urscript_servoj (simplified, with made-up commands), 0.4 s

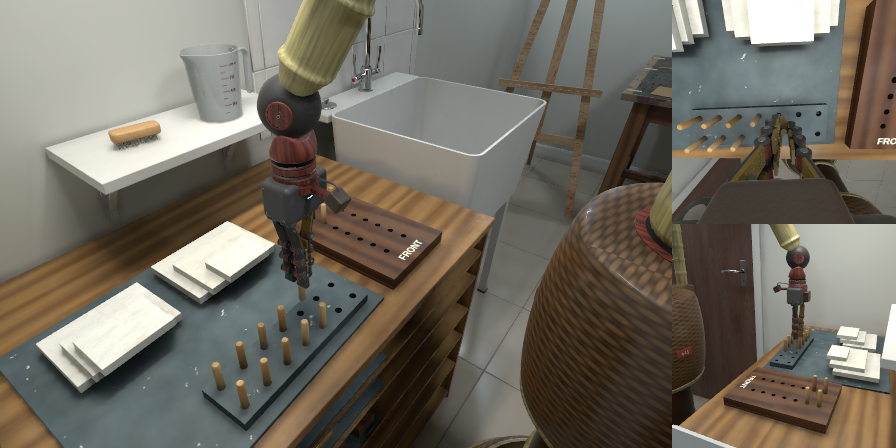R joints -34 23 37 91 0 28 22, 477 307 856, 0 0 -100, 21 -98 0, 10. Torso joints 265. Base. Camera 42 613 1310, 62 -55 -56, -67 -75 -1
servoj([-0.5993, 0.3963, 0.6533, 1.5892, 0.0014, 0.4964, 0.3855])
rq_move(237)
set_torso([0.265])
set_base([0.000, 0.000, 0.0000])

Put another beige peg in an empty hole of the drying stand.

servoj([-0.4269, 0.3823, 0.6437, 1.5932, 0.0082, 0.5201, 0.2164])
rq_move(255)
set_base([0.000, 0.000, 0.0002])
